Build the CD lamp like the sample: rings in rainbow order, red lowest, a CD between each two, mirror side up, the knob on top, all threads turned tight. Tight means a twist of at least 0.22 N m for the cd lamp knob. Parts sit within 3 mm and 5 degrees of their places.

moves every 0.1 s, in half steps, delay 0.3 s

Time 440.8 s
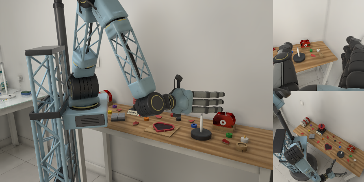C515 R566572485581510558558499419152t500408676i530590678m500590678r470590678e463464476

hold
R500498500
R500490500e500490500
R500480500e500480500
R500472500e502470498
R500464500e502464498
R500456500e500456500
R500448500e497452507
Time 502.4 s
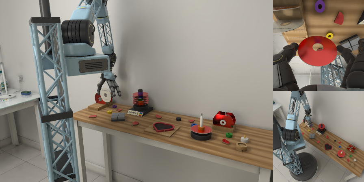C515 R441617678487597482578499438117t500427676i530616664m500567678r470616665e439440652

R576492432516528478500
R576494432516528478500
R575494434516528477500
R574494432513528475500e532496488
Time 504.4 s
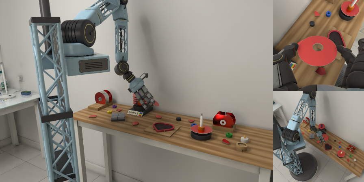C515 R522611608566574493490499401117t500427676i530616664m500567678r470616665e472449648

R578502438491528473500
R578502440489528474500
R580504440489528474500
R585504436490526478500e531568504
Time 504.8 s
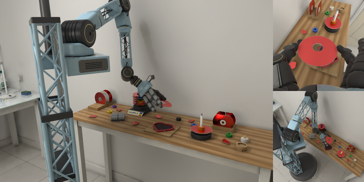C515 R538610595577559476470500405117t500427676i530616664m500567678r470616665e474461653

R589504434490524480500
R589504432491518483500
R587504432491514487500
R583506435494510491500e557546477
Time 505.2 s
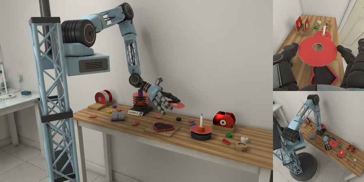C515 R555609581579543456452500412117t500427676i530616664m500567678r470616665e480474655

R576508440497506494500e552540476
R556512454e541530480
R537514470500502500500
R518510488
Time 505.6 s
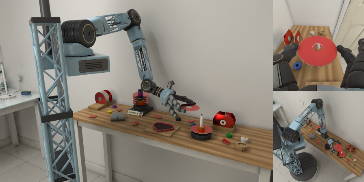C515 R571610568577533446443499418117t500427676i530616664m500567678r470616665e491485651

hold
R500500500500498500500
R498500500
hold
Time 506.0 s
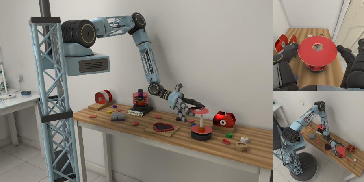C515 R582612559576531443441500420117t500427676i530616664m500567678r470616665e498490647

R502500500
R513502491
R523504483
R523510483
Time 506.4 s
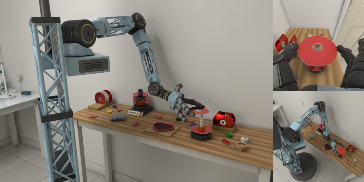C515 R582612559577531444441500419117t500427676i530616664m500567678r470616665e498490647

R516516489
R507522495
R502526498
R500528500
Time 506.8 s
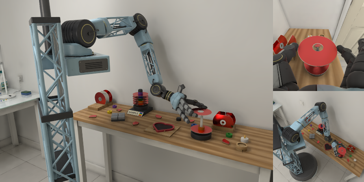C515 R585613557577531444441500419117t500427676i530616664m500567678r470616665e501492645

R500530500
R500544500e502544502
R498558500
R498560500
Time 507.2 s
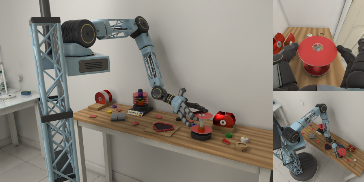C515 R586618556577531444441500419117t500427676i530616664m500567678r470616665e503497644

R500552500500500498500
R500540498
R500526500
R500512500
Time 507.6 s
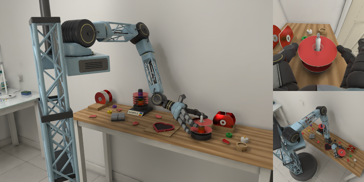C515 R586629556577531444441500419117t500427676i530616664m500567678r470616665e504507644

hold
hold
hold
Rt500501500m500498500
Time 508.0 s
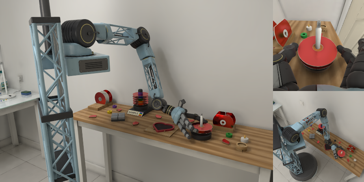C515 R586635556577530444441500419117t500427676i530616664m500567678r470616665e504513643

Rt500499500m500499500
Rm500501500
Rt500499500m500501500
Rt500499500m500502500
Rt500498500
Rt500496500m500504500
Rt500498500i500504497m500505500r500504497
Ri500506495r500506495
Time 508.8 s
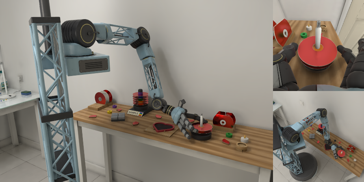C515 R586635556577530444441500419120t500425676i530616664m500569678r470616665e504513643

Ri500507495r500506494
Ri500505496r500505495
Ri500503498
R498492500t500501500r500503498
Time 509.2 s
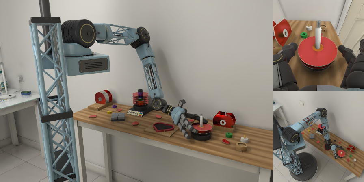C515 R586635556577530444441500419127t500423676i530620661m500573678r470620661e504513643

R498476500i500503497
R489472508i500502498
R477480519i500502498e477478519
R456492533500496502500t500504501m500497500
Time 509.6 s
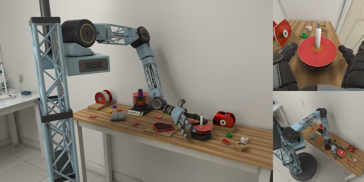C515 R586634556577530444441500419127t500423675i530623659m500573678r470625657e504512643

R434494550503492504500t500507501m500494500
R416494559503484506500t500510500m500491500
R409496565503476507500t500510500m500489500
R411498564506470511500t500508500m500489500e428484540
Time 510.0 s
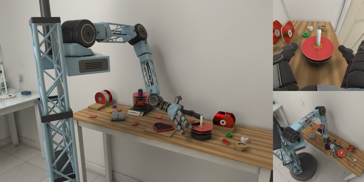C515 R579630561578531446443500418123t500425676i530622659m500572678r470625657e500507646

R416498559507466513500t500506500m500489500e437486535
R423498552505464513500t500506500m500489500
R426500549505462515500t500507500m500488500
R430500550503462516500t500508500m500488500
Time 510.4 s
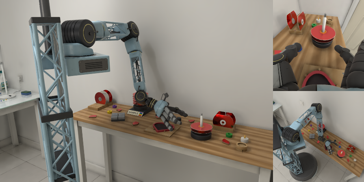C515 R561630575584538462459500409100t500435676i530622659m500559678r470625657e487502654

R430500550503462516500t500509500m500488500e460496516
R430500550501462514500t500509500m500495500
R430500548501462514500t500508500m500495500
R432500548499462516500t500509500e460496514
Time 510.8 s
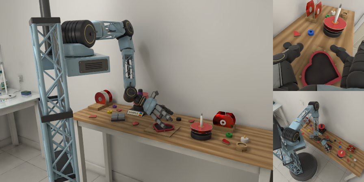C515 R546630586586548486484499401079t500443676i530622659m500545678r470625657e478500659

R434500550499462516500t500510500
R433500552497462515500t500502499i500502498m500495499r500499500
R432500550497462515500t500501500m500499500r500500499e460492512
R432500550495462515500t500502500m500501500r500501499e451492512
